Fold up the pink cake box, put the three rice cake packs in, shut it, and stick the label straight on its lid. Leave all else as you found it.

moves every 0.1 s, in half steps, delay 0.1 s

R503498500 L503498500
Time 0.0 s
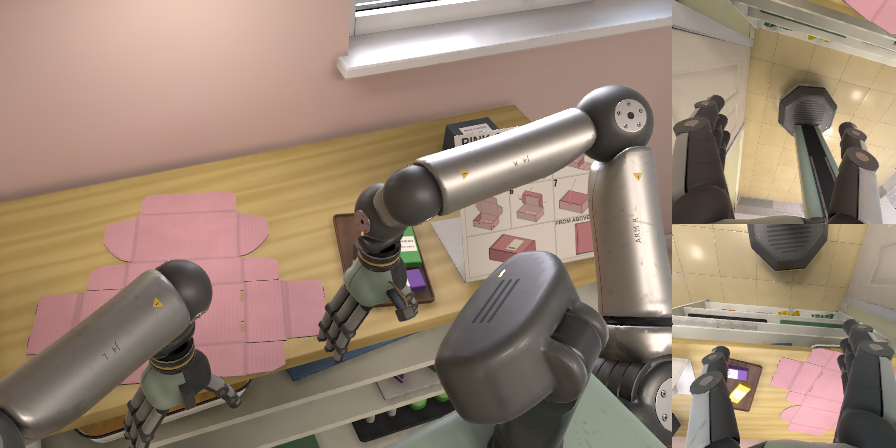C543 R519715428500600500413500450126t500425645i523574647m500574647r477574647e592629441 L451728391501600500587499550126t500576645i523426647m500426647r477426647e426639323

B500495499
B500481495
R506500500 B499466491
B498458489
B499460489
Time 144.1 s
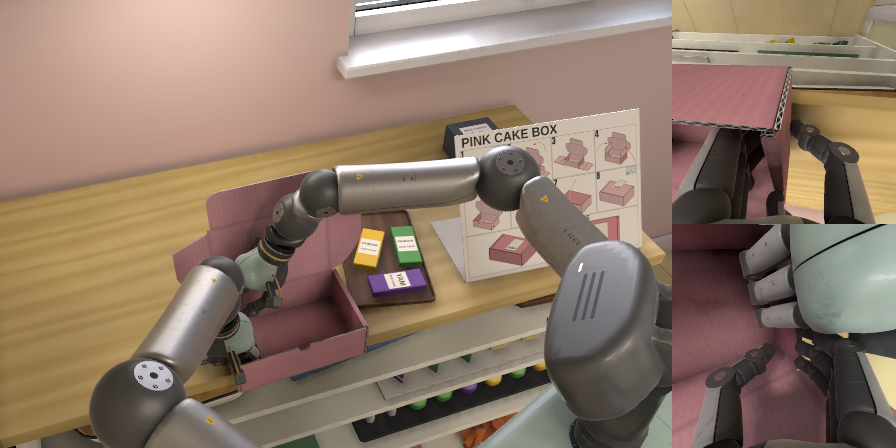C543 R461745459454588487418452469023t500481645i523522647m500521647r477519647e569668462 L459761444501596529405510471006t500515644i523489646m500491646r477492647e452664355

R516550500i500486498r500494498 Lt500501500i500499500
R514550499505500488500i500485498m500488497 Lt500501500i500498500m500499500r500499500
Ri500483497r500499500 Lt500502500m500498500r500498500
R510546498i500481497m500485496r500503501
R510542498i500480496m500484496
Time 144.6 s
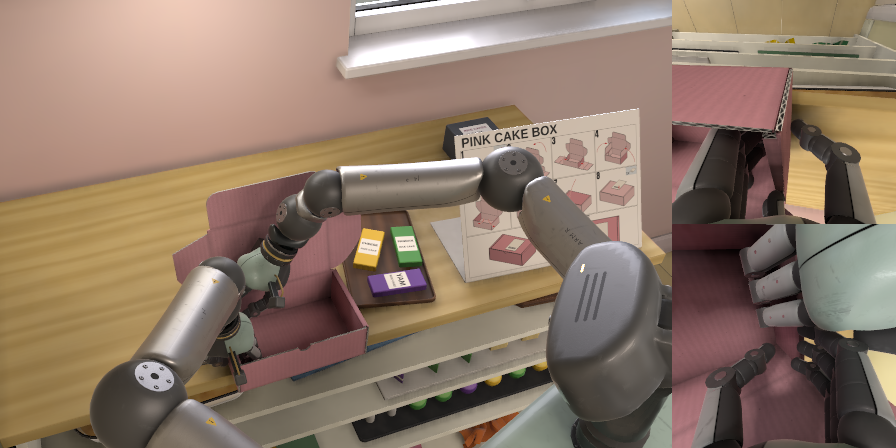C543 R462746459453587486418451469025t500481645i523524648m500523648r477514646e570669463 L459761444501596529405510471010t500517644i523487646m500489646r477491646e452664355

R505528497i500479496 Li500498500m500497500r500496500
R501512496i500478495m500483495 Lm500496500r500494500
R498498493i500479495m500484495 Lt500500501i500497500m500496500
R498488493e479480479
R500486494i500485495m500501500 Li500499501
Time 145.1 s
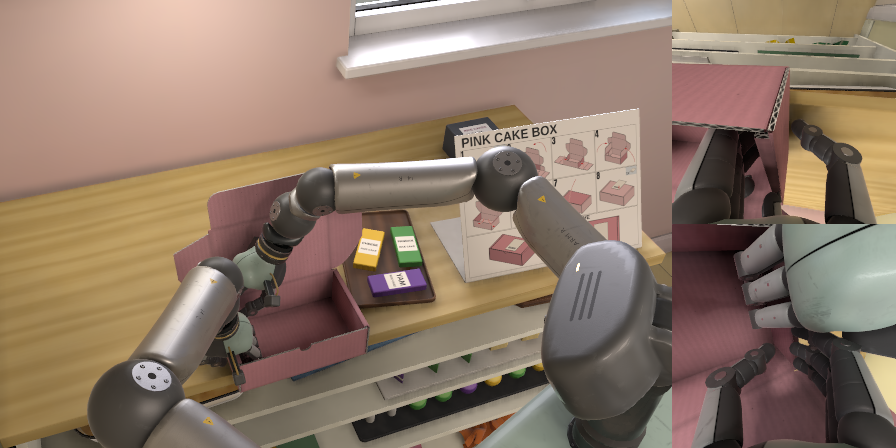C543 R461745459456589486417454469012t500481645i523516647m500510644r477517647e567668461 L458761445501596529405510471015t500518644i523485646m500485646r477485646e452664354

R503488497i500490496m500509503
Ri500509502m500511503
R503496497i500512503
Ri500514503m500504501
Ri500509502
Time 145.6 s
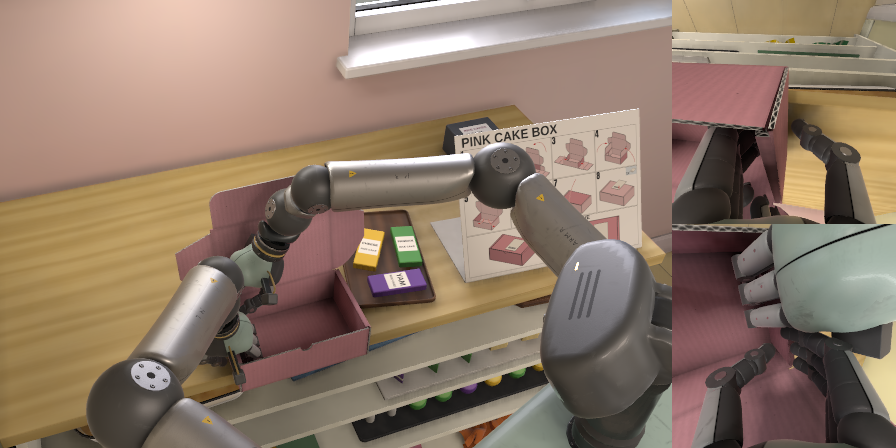C543 R461743458458590488416456468018t500481645i523508644m500516646r477517647e566665459 L459761445501596529405510471016t500518645i523483647m500484646r477484646e452664354

R503496500t500498500i500507501m500503500r500502500 Lt500502500i500498499m500498500r500498500
R513488503t500496500i500506501m500504500r500504500 L503496500t500505500i500495499m500495500r500495500
R526478510 L503494500500498500500i500495500m500495500
R541470517 L506492500501496499500
R552470522500502500500 L507492501500496497500
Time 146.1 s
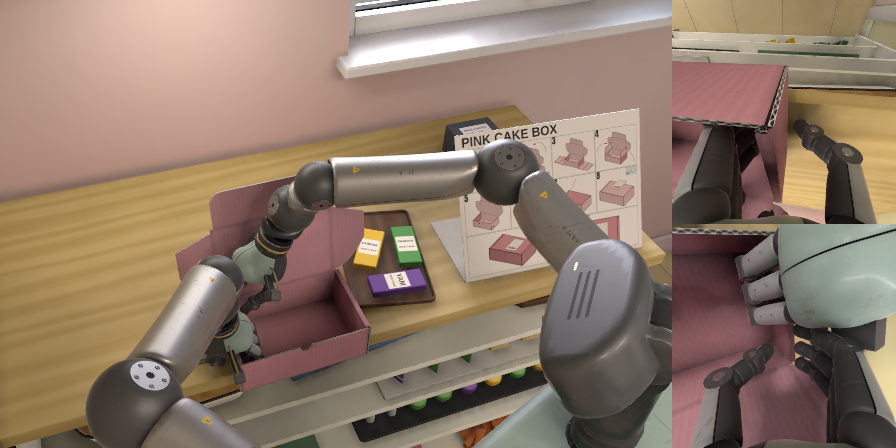C543 R463740459458590489416456468025t500478645i523520647m500520646r477520647e568663460 L458760445501596529405510470023t500521645i523480646m500481646r477480646e452664354

R562478520501502496500i500501500 L506488502498496496500
R573490517502502491500 L506486502498496496500
R586496509507504483500e539472508 L503482503499494499500
R597498505510506474500e527462497 L500476503494494500500
R595498507512506471500 L499464507486494504500
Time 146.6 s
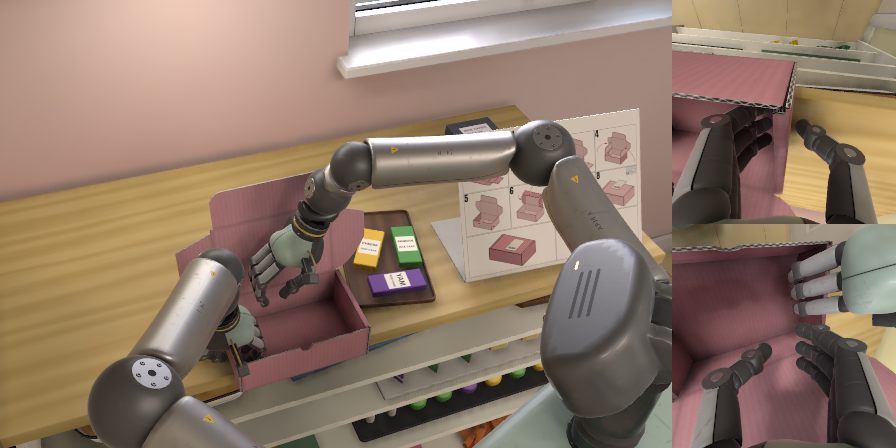C543 R481736464463593492413463469027t500477645i523521647m500521646r477521647e582657465 L459757446503596528407513466026t500523645i523479647m500479646r477479647e452663355

R590498513512504471500 L498452514476492509500
R581502521508502473500 L497444519469492510500
R571504525507500474500 L497444519469492510500
R565506526506498476500 L499456513478494507500
R561508522506498476500e489486488 L498468506486496507500
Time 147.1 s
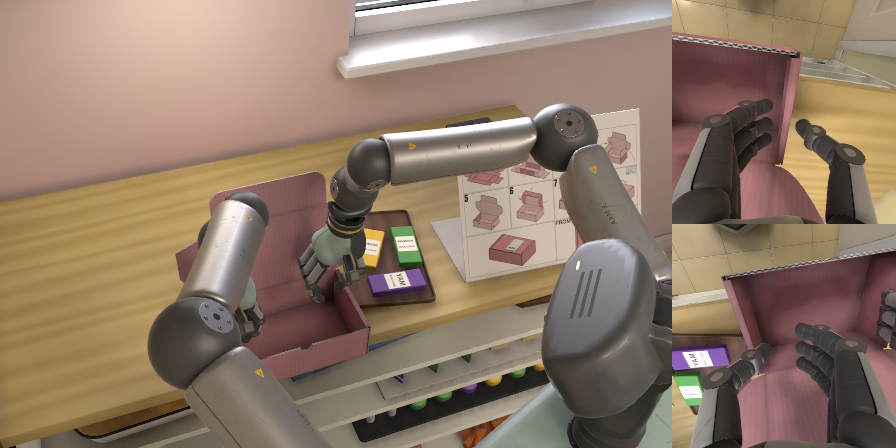C543 R504736469488599502406489469027t500477645i523521647m500521646r477521647e586650464 L458745449495600507409498458026t500523645i523479647m500479646r477479647e468655371

R549508517507498480500e488488487 L488482495
R539506513505498483500e486486485 L484490488499500501500
R525504508502500489500e488486487 L484496488
R511500502e488490489 L490498494
L496500496
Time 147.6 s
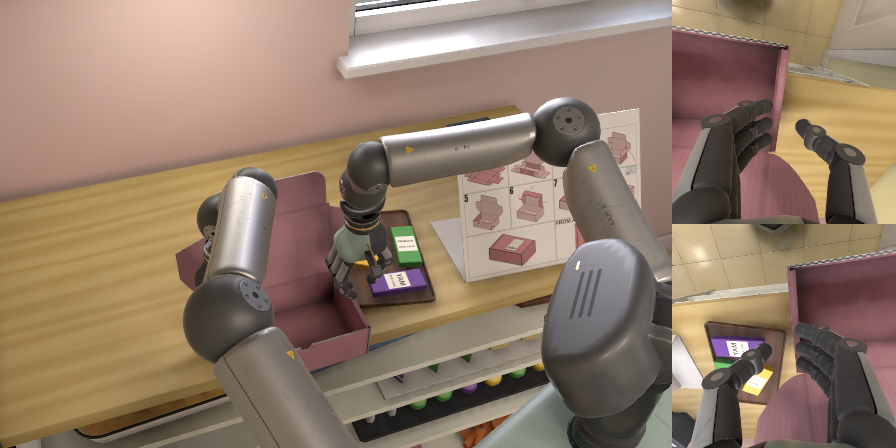C543 R517738474504600506406506468027t500477645i523521647m500521646r477521647e585646461 L454740449492600501410493457026t500523645i523479647m500479646r477479647e474654376

hold
R501500499
hold
hold
hold
R500498497 L501498496
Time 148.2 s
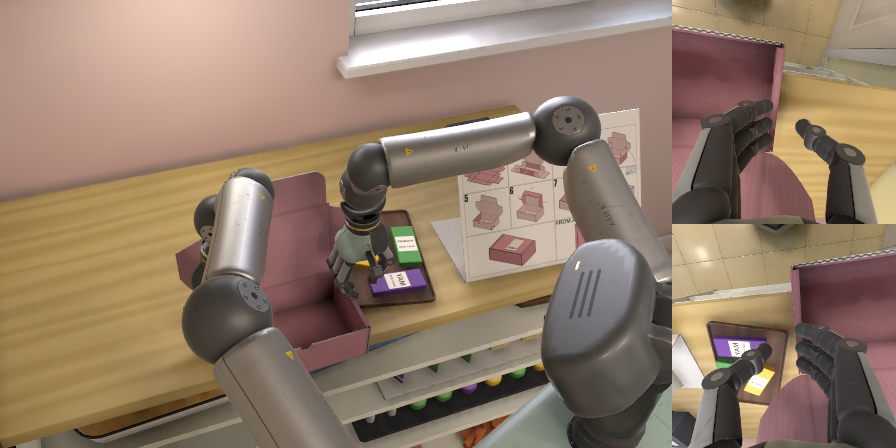C543 R517739474505600506406506468027t500477645i523521647m500521646r477521647e585645460 L454740449492600501410493457026t500523645i523479647m500479646r477479647e474654376

hold
L501498496
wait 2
L500504494
L499510492
L498516490
L498518490
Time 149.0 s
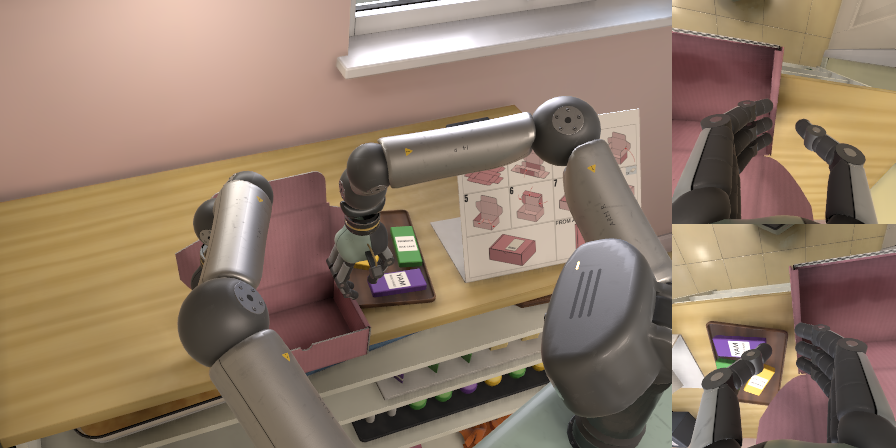C543 R517739474505600506406506468027t500477645i523521647m500521646r477521647e585645460 L454742448492600501410493457026t500523645i523479647m500479646r477479647e473654375

L501520493
L501520496
R500500497 L501526496
L498532496m500497502r500498501
L495534493497498500500m500496503
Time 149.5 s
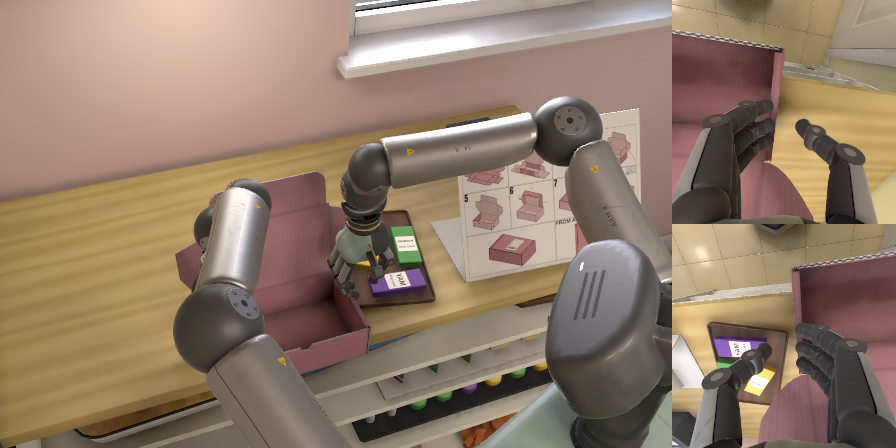C543 R518738474505600506406506468027t500477645i523521647m500521646r477521647e585645460 L454744448492600502410494457023t500523645i523479647m500483644r477482645e471656374

L495534493m500493505r500494503
Lm500491506r500492504
Lm500488507r500490505
Lm500486507r500488505
Lm500484508r500486506
Lm500483508r500485506
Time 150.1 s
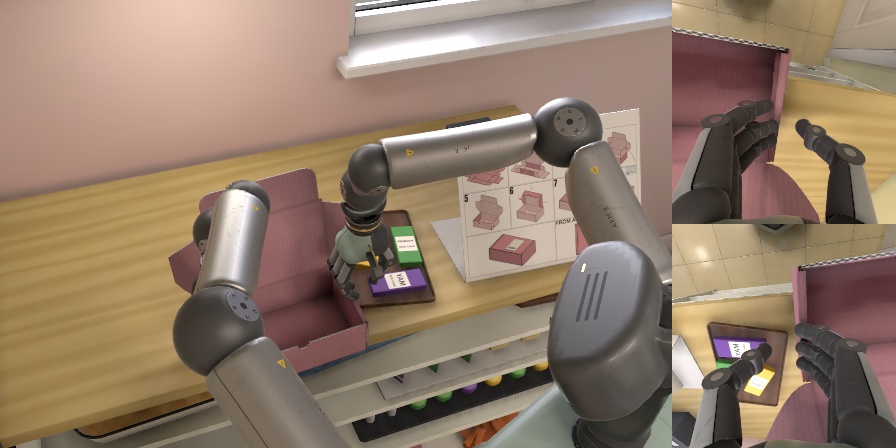C543 R518739473505600506406506468027t500477645i523521647m500521646r477521647e584645460 L454745447493600503410495456019t500523645i523479647m500486643r477485644e470657374

R497500500 L500524494497500500500m500481508r500484506
R497502500 L498514496m500481507r500484505
R497504500501498499500 L500506497m500482506r500486504
R499504499 L503500500r500488503
R501504496 L503494503r500500499
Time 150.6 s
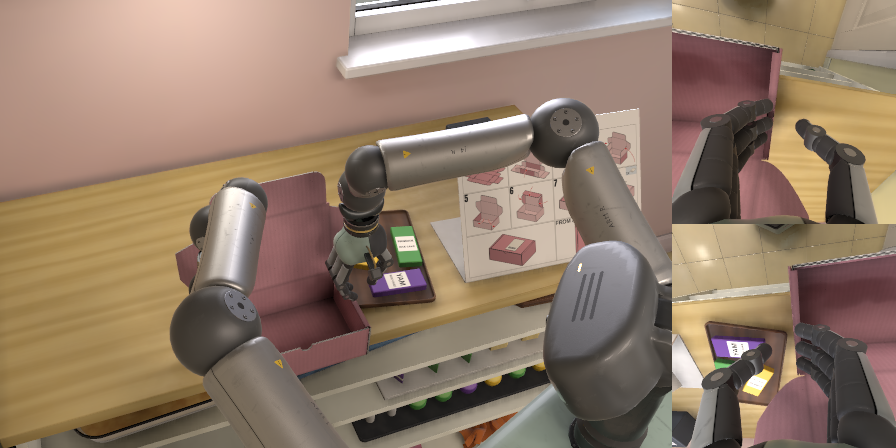C543 R517739474505600506406507467027t500477645i523521647m500521646r477521647e584646460 L453743447494600502410495456027t500523645i523479647m500478648r477470650e470656374

R500504494 L503492503497502503500r500508497
R491504492498500506500 L510496504500502497500m500493501r500509497
R485504490496500510500 L517500505502500491500m500501499r500507498
R487510491498500509500 L517508505504500493500m500510497
R488516492498500506500 L514516502502500494500m500512496
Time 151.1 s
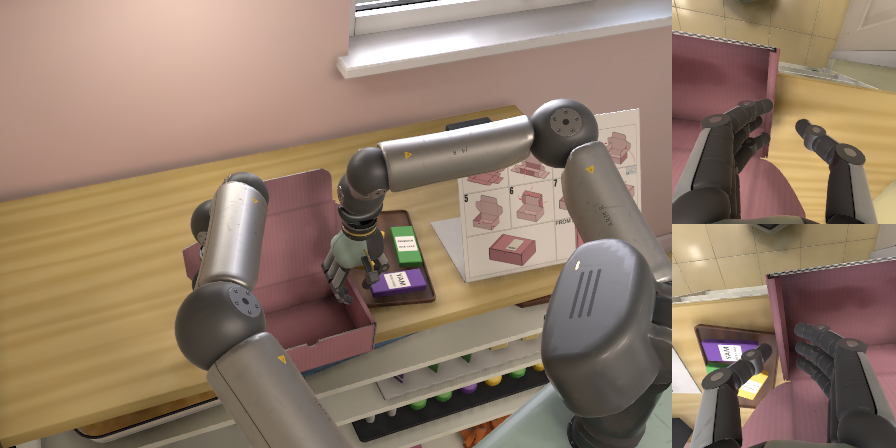C543 R514741472501600505406502467027t500477645i523521647m500521646r477521647e585647461 L455743449497600502410498457038t500523645i523479647m500467650r477478647e472656375

R493526493 L508528499
R496532496 L506534500m500505498e499516507
R494528495 L508528499
R488524492 L511520502
R484516494t500500501 L512510505
